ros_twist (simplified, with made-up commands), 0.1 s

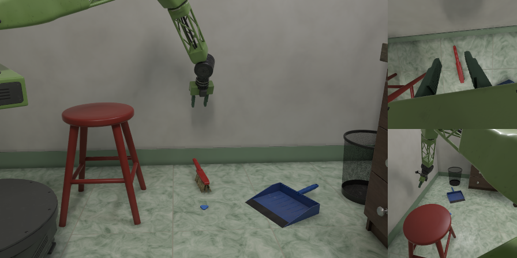R 1039 234 392, 19 43 -88, 92 -40 0, 52. Base. Camera -14 -1145 824, 57 76 -31, 80 -60 0

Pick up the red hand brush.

twist: {linear: {x: 0.001, y: 0.000, z: -0.086}, angular: {x: 0.00, y: 0.00, z: 0.00}}
gripper: {position: 0.052}
cmd_vel: {linear: {x: 0.000, y: 0.000}, angular: {z: 0.00}}
